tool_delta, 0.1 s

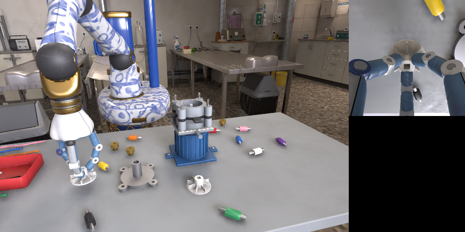R -234 301 450, 0 100 1, 95 0 -30, 16, tips 0 -16 146, 14 8 146, -14 8 146. Base. Camera 1160, -1 36 93, 100 3 0

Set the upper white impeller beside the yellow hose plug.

R500501521500500500486t500510495i487492493m513492493 B500500500
